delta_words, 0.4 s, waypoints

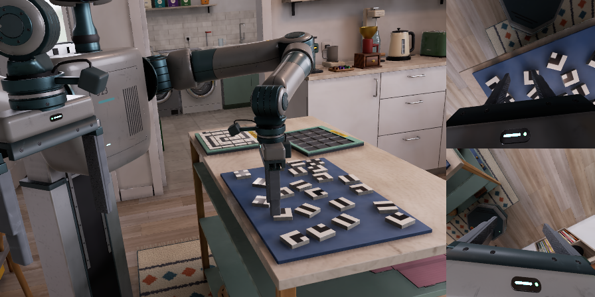R -228 251 478, 0 100 0, -45 0 -89, 128. L 92 446 898, 0 100 1, -2 -1 100, 60. Base. Camera 509, -2 31 95, 100 7 0

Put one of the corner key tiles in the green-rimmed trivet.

R right 1 up 1 away 2 L right 24 down 19 away 33 cw 4 B500500500
